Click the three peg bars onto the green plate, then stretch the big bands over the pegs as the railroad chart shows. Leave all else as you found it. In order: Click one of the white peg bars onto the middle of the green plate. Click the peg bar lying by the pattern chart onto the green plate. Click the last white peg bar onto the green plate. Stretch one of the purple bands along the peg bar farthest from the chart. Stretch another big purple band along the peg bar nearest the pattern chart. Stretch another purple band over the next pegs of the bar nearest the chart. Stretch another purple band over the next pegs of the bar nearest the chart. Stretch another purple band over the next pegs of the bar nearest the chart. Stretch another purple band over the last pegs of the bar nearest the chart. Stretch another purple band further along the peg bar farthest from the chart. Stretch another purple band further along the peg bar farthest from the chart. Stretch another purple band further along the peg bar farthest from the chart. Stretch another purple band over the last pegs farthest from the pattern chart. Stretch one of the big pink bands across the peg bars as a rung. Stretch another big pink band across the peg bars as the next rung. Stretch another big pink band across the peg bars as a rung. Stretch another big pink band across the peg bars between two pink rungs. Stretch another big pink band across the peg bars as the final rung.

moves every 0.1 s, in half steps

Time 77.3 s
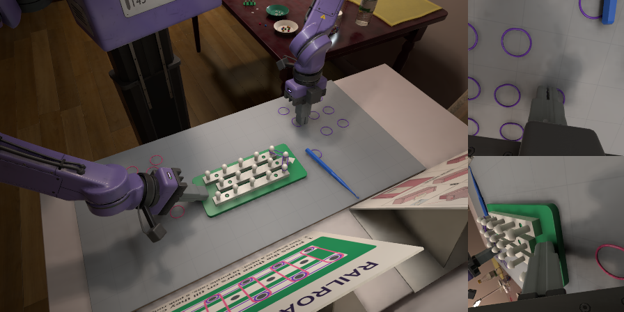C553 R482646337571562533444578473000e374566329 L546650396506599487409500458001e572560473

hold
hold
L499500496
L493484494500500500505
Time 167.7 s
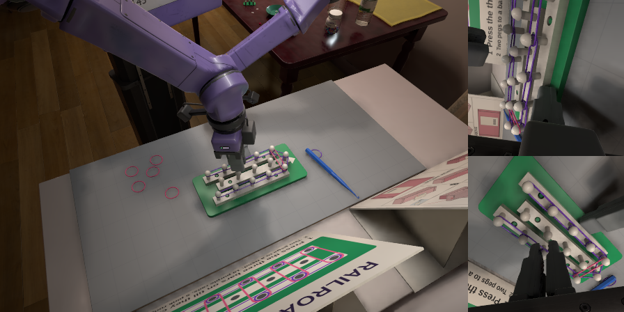C553 R499631345514599498517500599009e432520336 L506646361536555425477583550000e551567424

R364516483e409470483
R364516483e408474486
R371522479e412484488
R383532474e423496486
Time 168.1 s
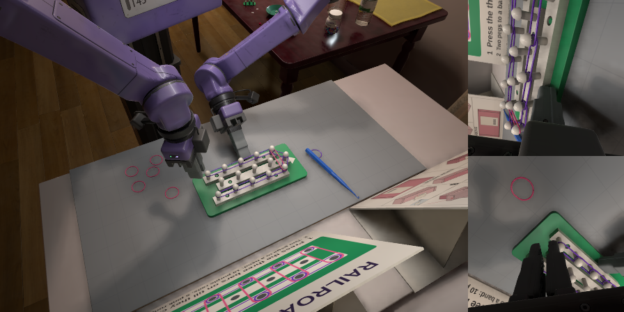C553 R477634342514599498517500599009e417516334 L506646361536555425477583550000e551567424

R403548467e442514483
R429560465
R454566469
R474564479
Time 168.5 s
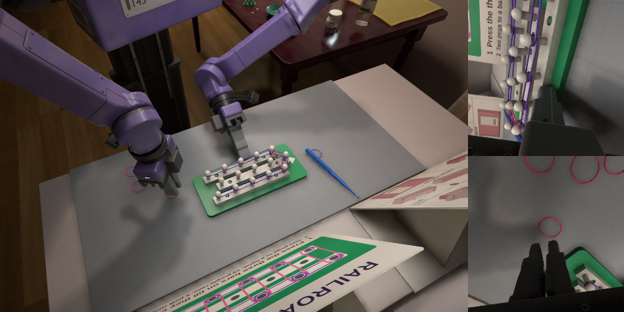C553 R465643337514599498517499599009e410519331 L506646361536555425477583550000e551567424

R488554489500502500500
R495542495
R501528496
hold
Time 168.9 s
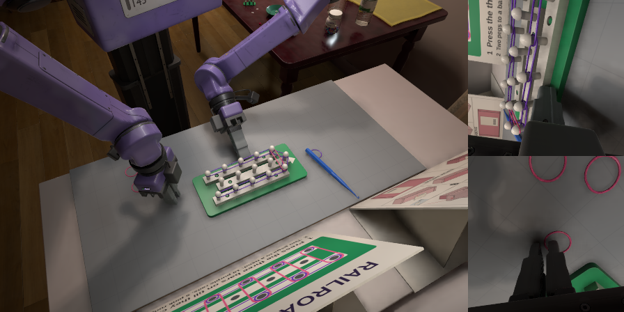C553 R464650336514599498518500598009e413524329 L506646361536555425477583550000e551567424

hold
hold
R501504498500500500497
hold
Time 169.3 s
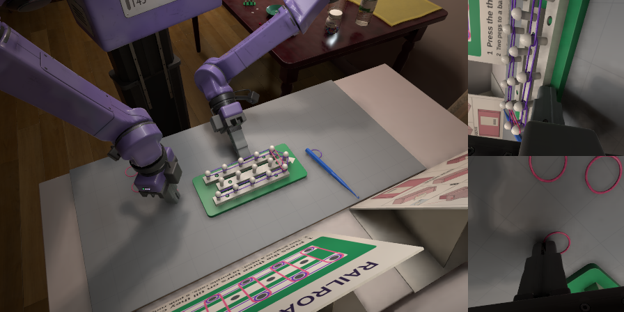C553 R464650336514599497518500598003e413524329 L506646361536555425477583550000e551567424

R501504498502500501497
hold
hold
hold
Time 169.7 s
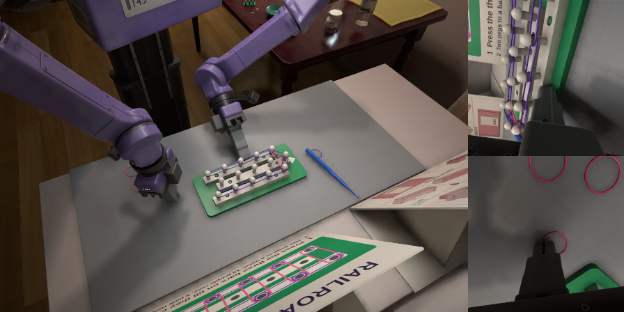C553 R464650336514599498518499598001e413524329 L506646361536555425477583550000e551567424

R502502499
R503488503500500500505e489492501
R504472509
R505462520
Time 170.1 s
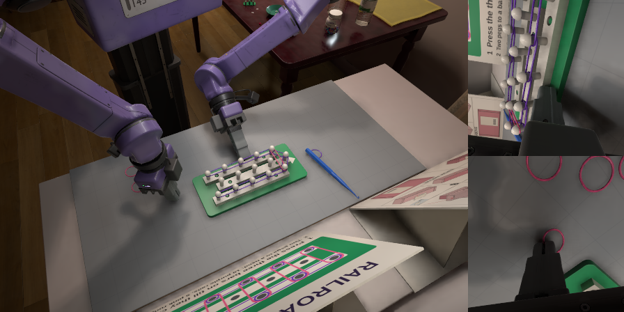C553 R464647337514599498518500598002e412523329 L506646361536555425477583550000e551567424

R506460531
R509454544
R515446547
R535436546e508458527
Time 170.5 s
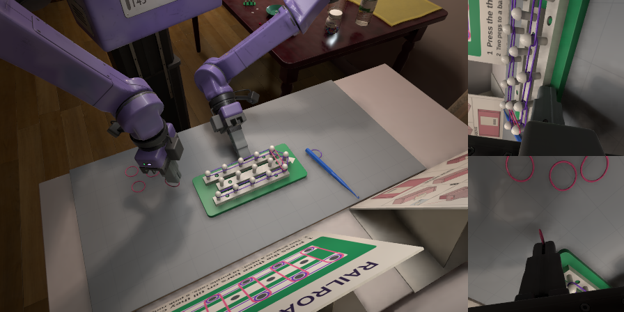C553 R466639345514599498518500598002e412516333 L506646361536555425477583550000e551567424

R560434540e518466525
R586440537e540478523
R604452537e558488521
R614472540e579502521
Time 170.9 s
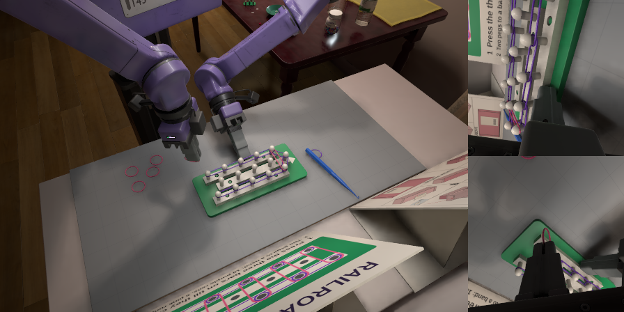C553 R479629351513599497518500598002e418511337 L506646361536555425477583550000e551567424

R619488543e591514522
R619502543e597524523
R619506543e595530525
R607508540e585532524
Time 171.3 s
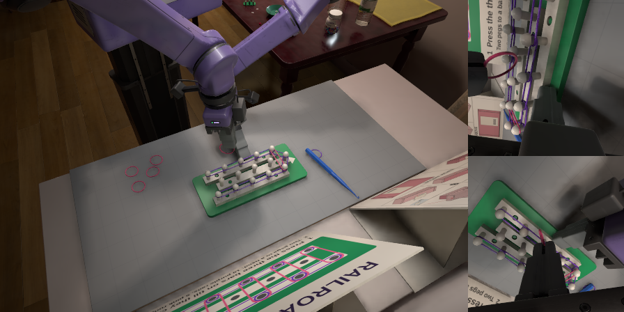C553 R499628359513599498518500598002e433514341 L506646361536555425477583550000e551567424

R594508535e570530524
R572508525e553526520
R554506516
R531504508
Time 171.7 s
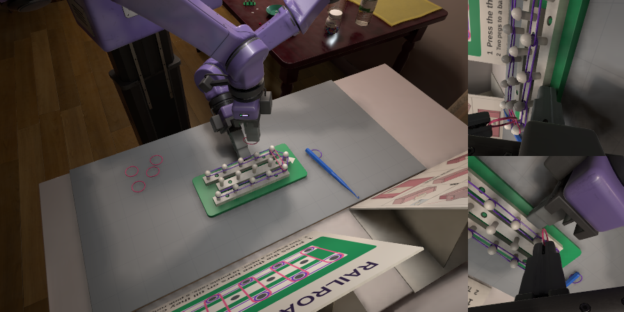C553 R511629364513599498518500598002e444519344 L506646361536555425477583550000e551567424

hold
hold
hold
hold
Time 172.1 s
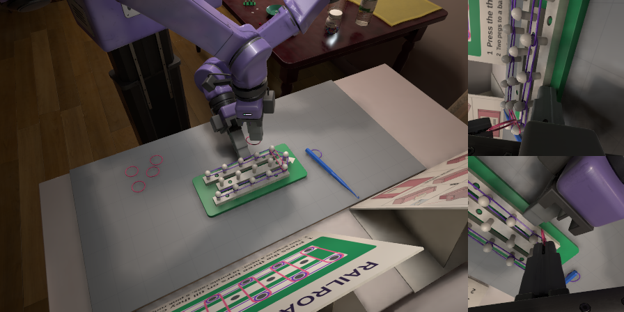C553 R512629365514599498518500598002e445520345 L506646361536555425477583550000e551567424

hold
hold
R501504496
R502518494
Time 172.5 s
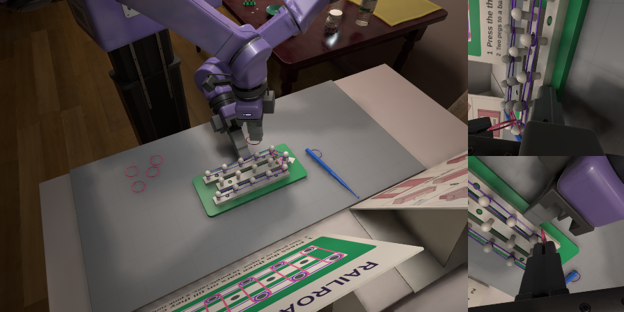C553 R512630364514599498518500598002e445520345 L506646361536555425477583550000e551567424

R502532492500498500500
R507534479
R512524468
R513514458
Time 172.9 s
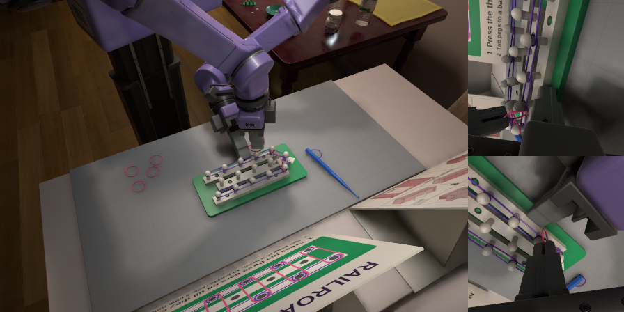C553 R513634361514599498517500599002e447523344 L506646361536555425477583550000e551567424

R509510457
R510512455
R515514452e494526482
R525512443e497534481
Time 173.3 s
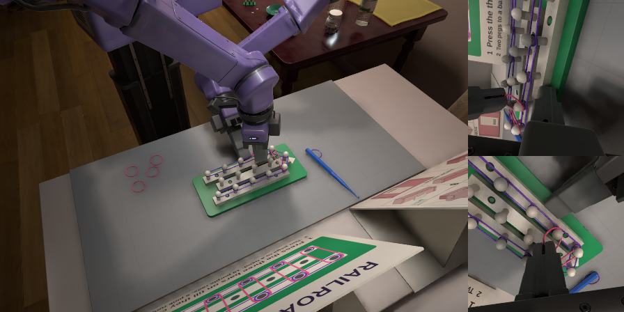C553 R515636354514599498517500599002e446526342 L506646361536555425477583550000e551567424

R534506432e497538481
R540502426e500540484
R538500427e502538486
R529504444e504532491
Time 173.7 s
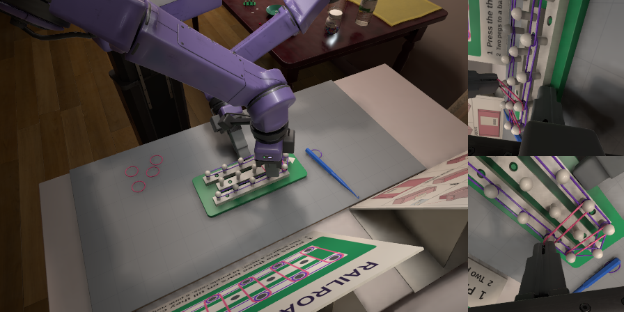C553 R521636343513599499517499599002e445533338 L506646361536555425477583550000e551567424

R516510461e503522495
R504522476e505518497
R498530483e504514499
R510528494e513516505
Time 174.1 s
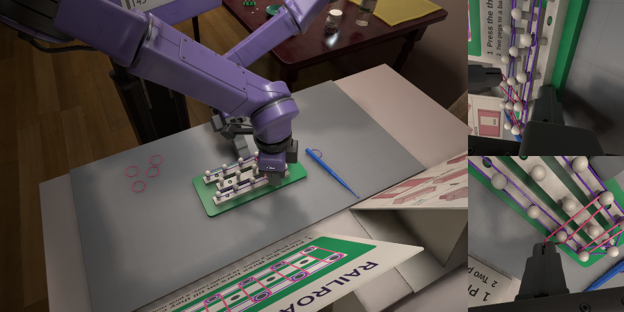C553 R522640340513599499517499598002e446537337 L506646361536555425477583550000e551567424

R527520507e525516515
R535512517e530512520
R532508521e526508519
R514504516e515498512
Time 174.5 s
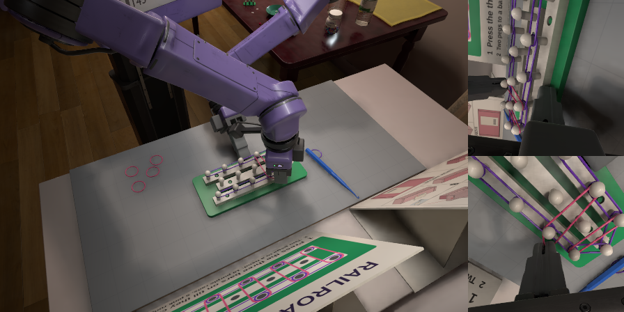C553 R526641344513599498517499599002e450539340 L506646361536555425477583550000e551567424

R499506510e501494502
Re498494499
hold
R502504499
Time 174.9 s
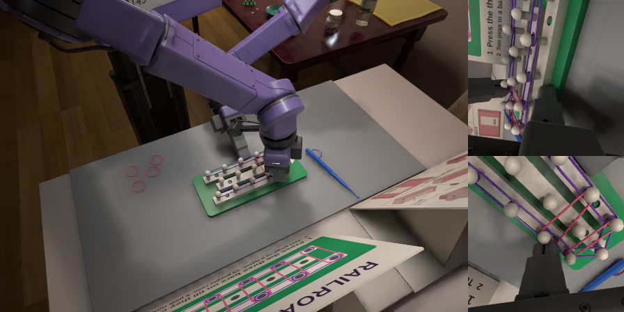C553 R525642345513599498517500599002e450539340 L506646361536555425477583550000e551567424

hold
hold
R502504499498500499510
R502504499498500499508
hold
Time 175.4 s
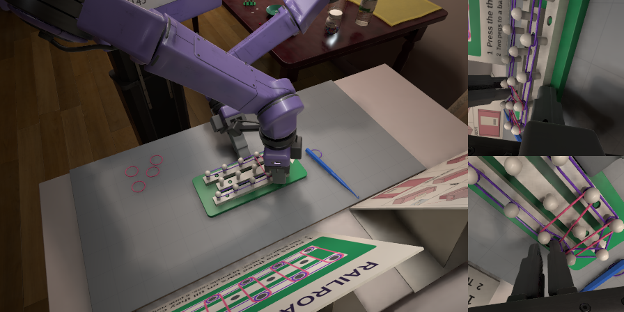C553 R525642345513599497517500599012e450538340 L506646361536555425477583550000e551567424

hold
R502492499
R504474499
R494452498501498498500
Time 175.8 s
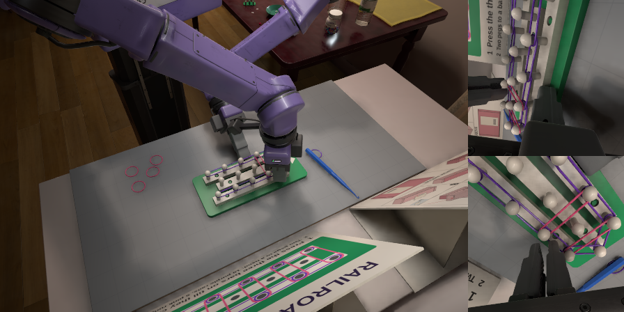C553 R525639345514599497517501599009e450537341 L506646361536555425477583550000e551567424

R477432500502490501500e460452486
R444436502502482501500e439448474
R408464503502474501500e420454465
R379496504499470502500e409462462
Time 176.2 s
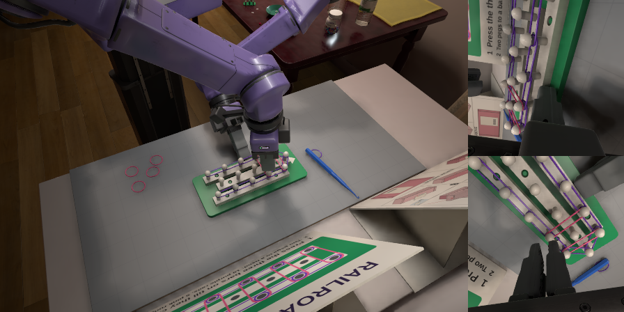C553 R515630345514599499507500600009e441529337 L506646361536555425476583550000e551567424

R364516506499468502500e406468465
R360524507501468502500e403478467
R358526506501468502500e400484470
R358526506501468502500e395492473
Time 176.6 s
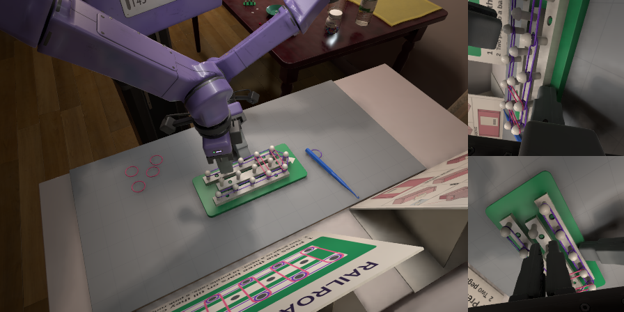C553 R492634346513599501488501599009e425524331 L506646361536555425476583550000e551566424

R357526508502468501500
R359526509502468501500
R359526509502468501500
R360524507501468502500e377512497
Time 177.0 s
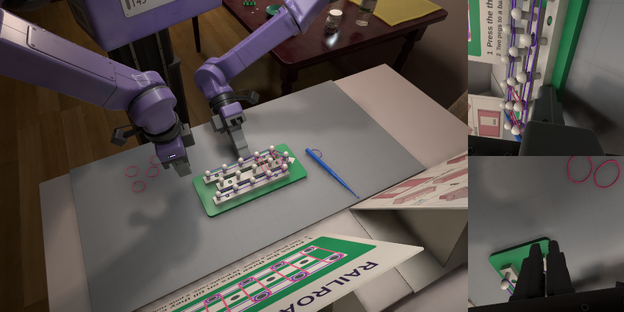C553 R468637347513599504470500595009e406524328 L506646361536555425477583550000e551566424

R364524508499468502500e371520504
R374526508500470500500
R390530509500472500500
R416538507502478501500
